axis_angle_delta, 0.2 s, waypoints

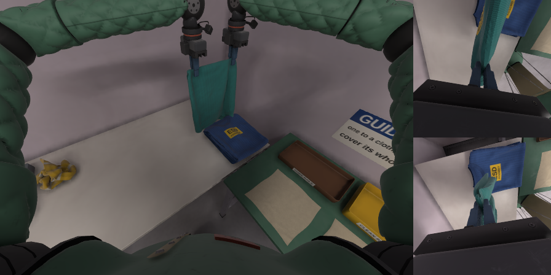R 841 -119 465, 0 0 -100, -80 -60 0, 8. L 727 48 464, 0 0 -100, -83 -56 0, 8. Base. Head 0 49. Camera 144 0 724, 65 0 -76, 0 -100 0

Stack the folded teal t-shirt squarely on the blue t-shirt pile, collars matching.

right position: 2.7 -0.5 -0.1; rotation: -0.38 -0.81 -0.44 0.2; gripper: 0.5
left position: 2.6 -0.6 -0.1; rotation: 0.19 -0.51 -0.84 0.2; gripper: 0.6
base: 0.0 0.0 0.0
head: 0.0 -0.1
